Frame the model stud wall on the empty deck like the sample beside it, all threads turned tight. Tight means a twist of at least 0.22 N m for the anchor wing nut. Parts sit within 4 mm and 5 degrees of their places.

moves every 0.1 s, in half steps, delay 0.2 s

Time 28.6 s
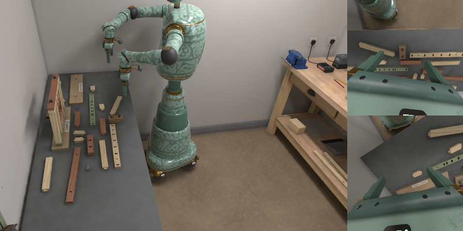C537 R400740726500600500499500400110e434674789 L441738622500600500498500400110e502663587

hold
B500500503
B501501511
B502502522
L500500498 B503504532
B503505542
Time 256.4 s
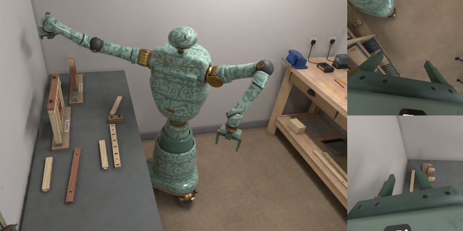C537 R312686679459565565585500553056e389690672 L592780552499600500591501460110e625668578

B495495508
hold
hold
hold
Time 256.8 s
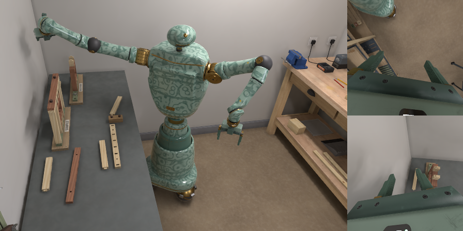C537 R309686674456565562582500557056e386690670 L595780561500600500593500464110e628668591

hold
hold
hold
hold
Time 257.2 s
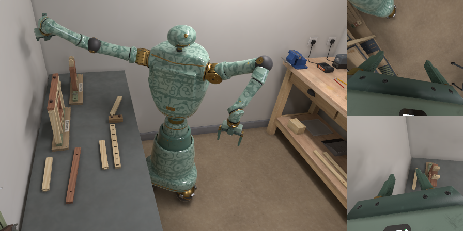C537 R309686674456565563582500557056e386690670 L595780561500600500593500464110e628668591

R500504500 L500504500
R500516500e496528487 L500516500e500518498
R498532498e494556477 L500534500e499534496
R499548496e492572476 L500548500e497544491
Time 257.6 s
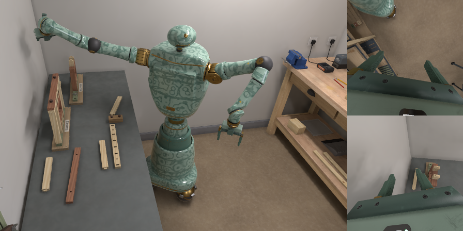C537 R309687674456565562582501557056e386691670 L595780561500600500593500464110e628668590

R501554496502500500500e491576482 L500554500e499548486
R502544502e493562484 L500544502500500500500e498540489
R501534504e495552485 L500536502e495532493
R502534502e495552481 L502534500e495532495
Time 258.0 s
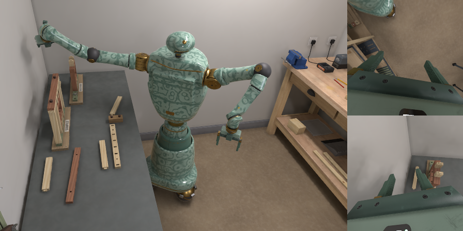C537 R309698673456564563582500558056e384705666 L595791561500600500593501464110e628677588

R502536500e494554479 L500536500e495530495
R502528502e496546475 L500528500e492524499
R503514505e499530473 L502514502e491512504
R503502505e499512486 L502502502
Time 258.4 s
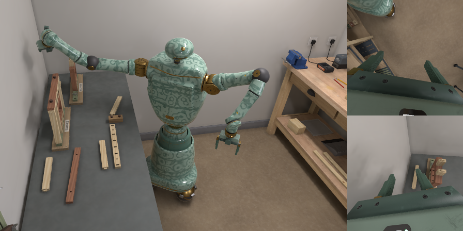C537 R309705673456564563582500557056e383717662 L595799561500600501593501464110e627684587

R501498504e499500496
hold
hold
R501502492
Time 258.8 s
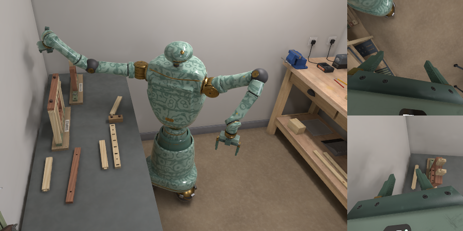C537 R309706674456564563582500557056e383721659 L595800561500600500593500464110e625685588

R505504483
R512508466
R515512454500498502500
R509526453503492507500
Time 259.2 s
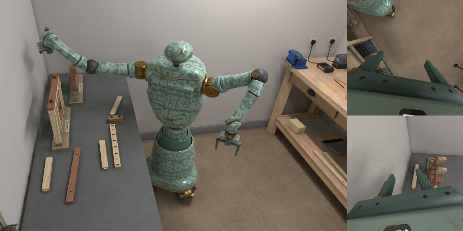C537 R310707672456564563582500557056e383721658 L595800561500600500593500464110e625685588

R500542467504484509500
R482568497495470503500
R473586524485460495500
R479586539474464487500e503564560
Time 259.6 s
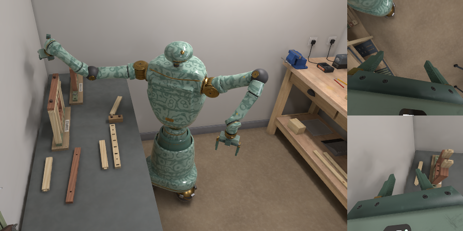C537 R311714663447561559576503565056e383731655 L595800561500600500593501464110e625685588

R490578541469476480500e507544528
R501564537469508478500
R508548532473538479500
R513536527477552482500
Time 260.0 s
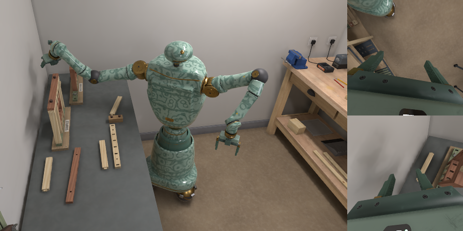C537 R307732671444575534561511578056e383745667 L595800561500600500593501464110e625685588

R514528521480556486500
R515524519480558488500
R513522519479556490500
R511522516479556492500
